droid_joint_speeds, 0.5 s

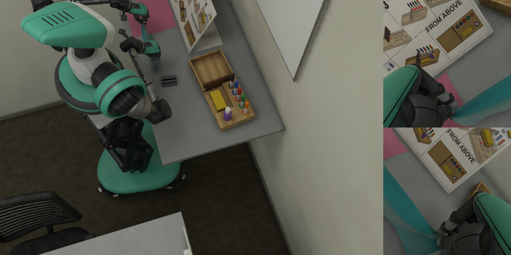R joints 22 6 -69 116 -13 -107 67, 307 80 130, 0 -1 -100, 100 -6 0, 0, tips 15 40 125, 21 52 126, 3 51 125, -13 47 122, -28 49 110. L joints -13 66 -5 125 53 -52 13, 388 272 131, -1 -1 -100, -92 39 0, 0, tips 14 -46 123, 22 -53 126, 2 -49 125, -13 -47 122, -27 -49 109. Torso joints 447. Base. Camera -180 -951 1761, 22 34 -92, 78 -62 -4

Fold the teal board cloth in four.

[0.00, -0.06, -0.05, -0.03, -0.03, -0.02, 0.01, 1.00, 0.000, 0.000, 0.000, 0.000, 0.000, 0.000, 0.000, 0.000, 0.000, 0.000, 0.000, 0.000, 0.000, 0.000, 0.000, -0.29, 0.04, 0.27, 0.05, 0.04, 0.06, -0.03, 1.00, 0.000, 0.000, 0.000, 0.000, 0.000, 0.000, 0.000, 0.000, 0.000, 0.000, 0.000, 0.000, 0.000, 0.000, 0.000, 0.000, 0.000, 0.000, 0.000]
